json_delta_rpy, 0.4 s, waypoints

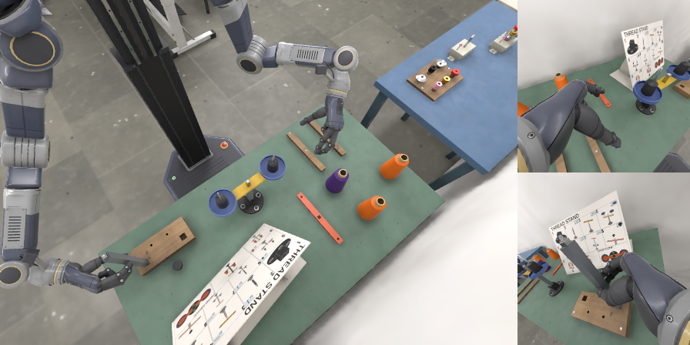R 420 -384 153, -1 88 -47, 100 1 -1, 12, tips 14 35 123, 23 61 125, 4 62 124, -9 41 58, -21 41 52. L 455 273 203, -16 -59 -79, -96 26 0, 96, tips 15 11 124, 24 -103 125, 6 -104 125, -10 -40 66, -22 -39 60. Base. Camera 699 -112 900, -33 23 -92, 61 79 -1

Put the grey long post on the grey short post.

{"right": {"position": {"x": 6.1, "y": 7.9, "z": 50.0}, "rotation": {"roll": -0.5, "pitch": -0.3, "yaw": 0.0}, "grip": 0.00, "thumb": {"thumb_x": 4.4, "thumb_y": 30.0, "thumb_z": -14.0}, "index": {"index_x": -2.0, "index_y": -17.0, "index_z": -7.0}, "middle": {"middle_x": 2.1, "middle_y": -15.9, "middle_z": -7.9}, "ring": {"ring_x": -1.0, "ring_y": 0.9, "ring_z": -0.9}, "little": {"little_x": -0.3, "little_y": 0.7, "little_z": -1.6}}, "left": {"position": {"x": -0.4, "y": 0.5, "z": 0.0}, "rotation": {"roll": 0.1, "pitch": -0.1, "yaw": 0.0}, "thumb": {"thumb_x": 0.0, "thumb_y": -0.6, "thumb_z": 0.4}, "index": {"index_x": 0.1, "index_y": -2.0, "index_z": -0.1}, "middle": {"middle_x": 0.0, "middle_y": -0.2, "middle_z": 0.0}, "ring": {"ring_x": 0.0, "ring_y": 0.0, "ring_z": 0.1}, "little": {"little_x": 0.2, "little_y": 0.0, "little_z": 0.1}}, "base": {"forward": 0.1, "left": 0.2, "turn_left": 0.0}}
